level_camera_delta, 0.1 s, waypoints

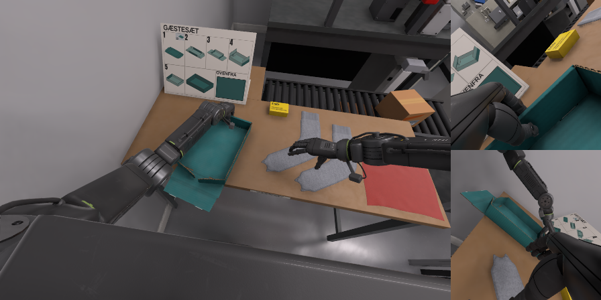R 264 557 295, -18 98 10, -86 -21 47, 81, tips 12 -11 103, 18 89 104, 3 90 105, -11 91 102, -23 88 86. L 20 638 549, 10 98 18, -46 20 -87, 3, tips 13 -28 105, 18 -44 106, 5 -44 105, -10 -44 102, -23 -46 91. Base. Head 8 59. Camera 1474, 0 86 52, 100 0 0

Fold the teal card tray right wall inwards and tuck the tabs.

R500500500500500501500t500501500i500500500m500501500r500500500l500500500 L498500503501498500497t505459475i497527485m499511494r501504498l501501499
